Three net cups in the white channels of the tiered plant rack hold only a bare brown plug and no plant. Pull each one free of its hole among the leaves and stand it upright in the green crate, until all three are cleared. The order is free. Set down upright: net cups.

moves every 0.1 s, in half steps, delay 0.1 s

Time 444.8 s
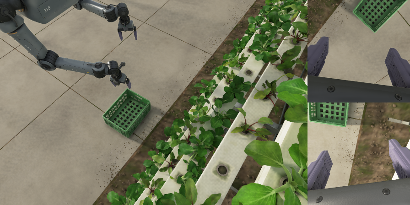C559 R441788459512599510597491476094e346716453 L449756538507599492400507504094e368707578

hold
B503500500
B510499500
B520499500
B531498500
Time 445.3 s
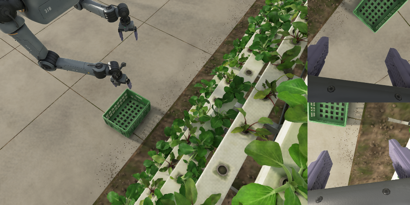C559 R443788457512599511597491476094e348716451 L451756537507599492400507504094e370707577

B540498500
B548498500
B554497500
B559496500
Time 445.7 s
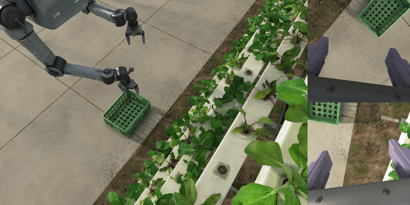C559 R458788446512599510597491476094e361716441 L466756525507599492400507504094e383707566

B563496501
B566497501
B566497500
B566496500
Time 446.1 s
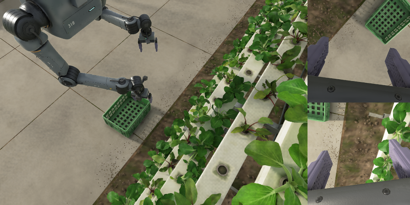C559 R480788428512599510597491477094e383716424 L489756507507599492400507504094e405707549

B563496500
B559497500
B553497500
B546497500
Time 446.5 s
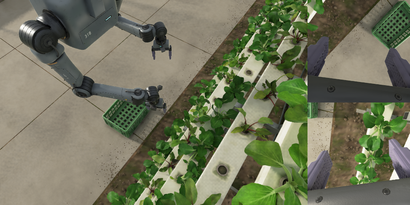C559 R502788411512599510597491477094e405716407 L510756490507599492400507504094e427707532

B538498500
B530499500
B520499500
B510499500
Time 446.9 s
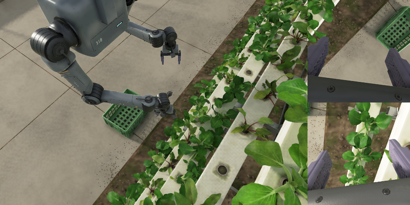C559 R514788401512599510597491477094e419716396 L523756481507599492400507504094e441707521

hold
hold
hold
hold
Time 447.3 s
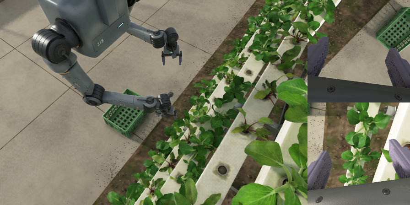C559 R515788400512599511597491477094e421716394 L524756480507599492400507504094e443707519

hold
hold
Re496500519
Re495500530
Re497500530
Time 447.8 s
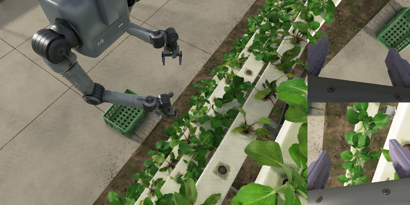C559 R515788400512599511597491477094e420716396 L524756480507599492400507504094e443707519

Re500498525
Re502498524
R502496500e503498522 L504498499
R504482491e502498510 L518492496500498500500
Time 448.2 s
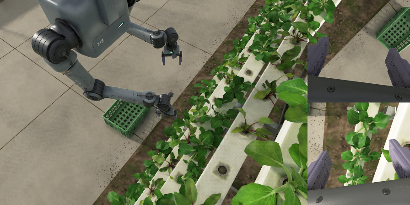C559 R515788400512599511597491477094e420716402 L524756480507599492400507504094e443707519

R508462480500504500500 L533484492498494499500
R515440466501512498500 L551476488495486497500
R517426457503522495500 L564470483493478497500
R519418457504530493500 L572466481491472496500
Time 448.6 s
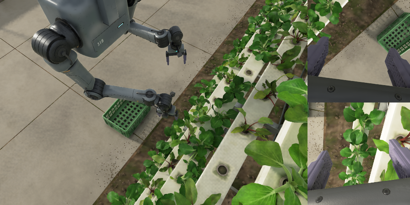C559 R517778395514598511595490471094e421715403 L532752478509599490400509496094e450709519

R520414454504534493500 L574464483490468494500
R520414452504536493500 L574466483491466496500
R521414450506536492500 L576464482491466496500
R522414452506536492500 L576464482490466494500
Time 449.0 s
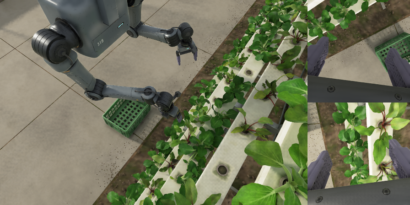C559 R521759384523597510583486446094e422715402 L549744474515598486405511471094e465714516

R520414452504536491500 L574464483490466494500
R520414452504536491500 L574466481488468494500
R520414452506536492500 L574466483490468494500
R519412450506536492500 L574466483490466494500
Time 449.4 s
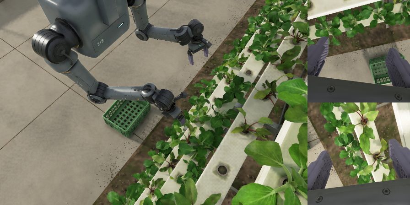C559 R526739374531595507564484425094e426715396 L565737470523596483416511447094e480716511

R519414450504536493500 L576466482490466494500
R519414450504536493500e532486453 L574466483490466494500
R519414450506536490500 L574466483490466494500
R520414452506536490500 L576468484488468494500
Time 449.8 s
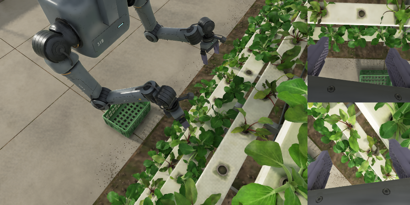C559 R530720363538592501540484409094e433712386 L582729466531594484433509426094e494714506

R519414450506536492500 L576468482488468494500
R519412448506536492500 L576468482490466494500
R519414448504536493500 L576470484490466494500
R519416448504536493500 L576470484490466494500
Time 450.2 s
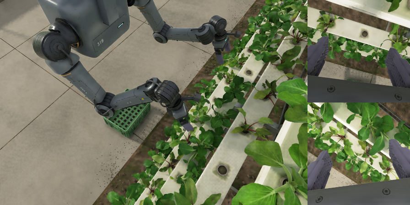C559 R534701352544590494512487401094e442707374 L599722462539591485455505411094e508711500

R520418444506536490500 L576470480490470494500
R521420442506536490500 L582470481493476496500
R522422437504536493500 L580474481495484497500
R524424435504536493500 L570476484
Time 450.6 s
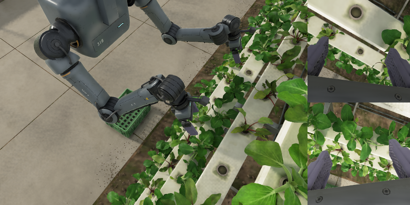C559 R539682339546587485483492402094e451697362 L617716458544589488474500403094e521704490

R525430431506536490500 L554484485
R527436424506536490500 L537490491
R531442421504534493500 L521494493
R534450416503526495500
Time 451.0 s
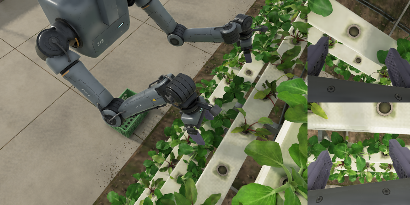C559 R545667323546585476457498410094e459684352 L627712456545589488475500403094e528698480

R533460414501516496500 L502498500
R530474427
R523482441 L500500502
R517488459
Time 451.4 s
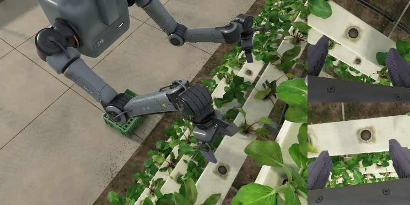C559 R552659306545585472447500415094e467671349 L628712455545588489475500403094e529697479

R511494475
R506498488
hold
R500500502500500500500
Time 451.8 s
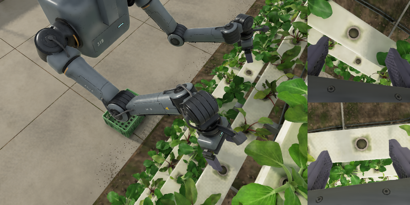C559 R554658301545585472448500415094e469667349 L628712455545588488475500403094e529697479

hold
R502504500500500500463 L502502500500500500463
R507516494 L510516500
R512532491502500500500 L520532497502500500500
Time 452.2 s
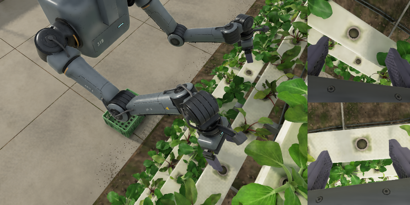C559 R554659301545585472447500415094e470667349 L629713456545588489475500403094e529697479

R519550485 L530554495
R525560482501500498500 L538568495503498497500
R525566482503500497500 L540574495
R523566484503500497500 L538574495503500497500
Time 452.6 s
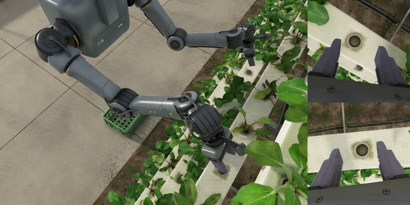C559 R559670298546585474448502415057e471669353 L636725455546588490476502403057e527695469

R518560490501500498500 L530566495
R511552493 L520558497501500498500
R507542496 L513548501e500500500
R503534497 L507538503
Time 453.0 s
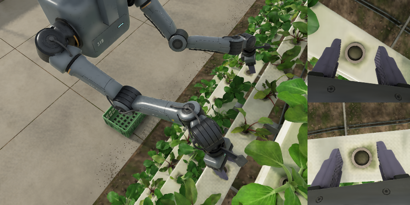C559 R562683295547585475448504415057e472671358 L641739454547588491476503403057e529691463

R502522500 L503526503
R500512500 L500516500
hold
R500502500
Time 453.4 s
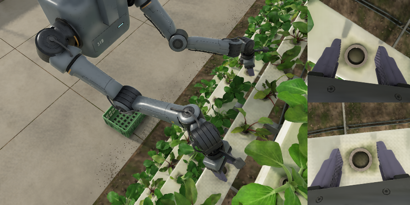C559 R562687295547585475448504415057e472673359 L642744454547588492476504403057e529692463

L500500500
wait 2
R500504500 L500504500
R500510500 L502510500
R500514502 L502512500
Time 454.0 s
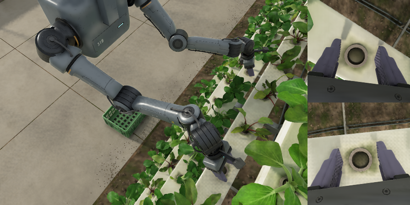C559 R562688295547584475448504415057e472673360 L642745454547588492476504403057e528692463

R500512500 L500510502
R500510500 L500510502
R502510500 L500512500
R502510500 L502510500
